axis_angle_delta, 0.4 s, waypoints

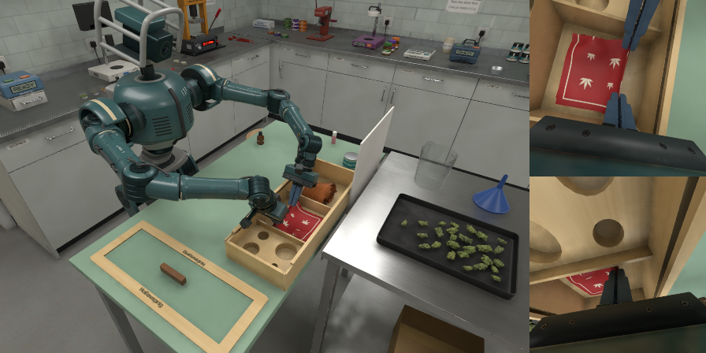R 576 -31 50, 0 46 -89, -100 0 0, 2. L 576 74 50, 0 -46 -89, -100 -1 0, 2. Base. Camera 962 -658 763, -46 66 -59, 82 57 0

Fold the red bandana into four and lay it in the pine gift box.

right position: -0.4 0.0 0.1; rotation: 0.04 -0.93 -0.36 0.4; gripper: 3.6
left position: -0.5 0.0 0.1; rotation: 0.08 -0.97 -0.21 0.3; gripper: 3.6
base: 0.0 0.0 0.0
